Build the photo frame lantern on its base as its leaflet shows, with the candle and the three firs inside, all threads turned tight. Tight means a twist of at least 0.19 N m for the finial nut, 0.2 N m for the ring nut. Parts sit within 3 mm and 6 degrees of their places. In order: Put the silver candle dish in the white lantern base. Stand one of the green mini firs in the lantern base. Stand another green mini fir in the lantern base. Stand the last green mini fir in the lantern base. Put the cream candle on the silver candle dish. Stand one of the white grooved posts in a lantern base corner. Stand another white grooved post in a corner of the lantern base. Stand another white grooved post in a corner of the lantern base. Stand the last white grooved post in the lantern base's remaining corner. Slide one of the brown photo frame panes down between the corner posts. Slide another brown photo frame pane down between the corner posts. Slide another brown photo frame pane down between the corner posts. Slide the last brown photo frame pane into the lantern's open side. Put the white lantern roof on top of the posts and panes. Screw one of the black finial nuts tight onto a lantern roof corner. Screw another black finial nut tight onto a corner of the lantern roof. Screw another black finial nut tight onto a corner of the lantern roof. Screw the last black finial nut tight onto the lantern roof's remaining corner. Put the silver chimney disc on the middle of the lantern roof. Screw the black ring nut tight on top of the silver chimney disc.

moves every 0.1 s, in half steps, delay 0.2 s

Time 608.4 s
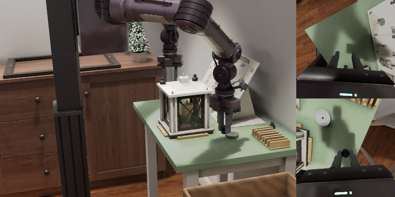C518 R558647612501600500569500427024e526535559 L516639732500600501597500474038e478532782

R485438553500426500500e518462530
R485440553500426500500
R485444553499426502500
R485446553499426502500
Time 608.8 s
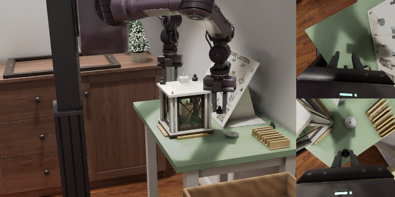C518 R555633624500600500597500477024e530526565 L516639732500600500597500474038e478531782

R485448553500426500500
R485450553500426500500
R485452553500428500500
R485456553500428500500e511460549
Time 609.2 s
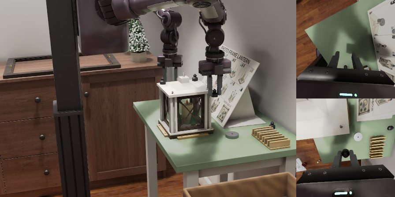C518 R552621636500600500594500534024e533519573 L516639732500600500597500474038e478532782

R486460552500428500500
R487470545500434500500
R489484537500446500500
R493502521500468500500
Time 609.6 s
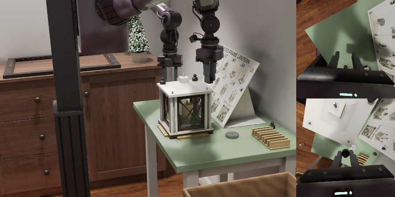C518 R549612648500600500562500578024e535512583 L516639732500600500597500474038e478532782

R496512507500488500500
R496510498
R497504496502500501500
hold
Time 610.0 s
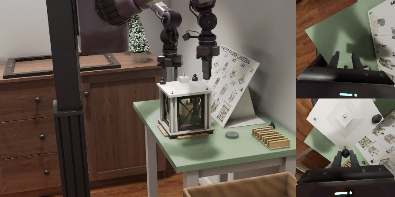C518 R548613652500600499545501590024e536512586 L516639732500600500597500474038e478532782

hold
R498498499
hold
R498502499
R498508499
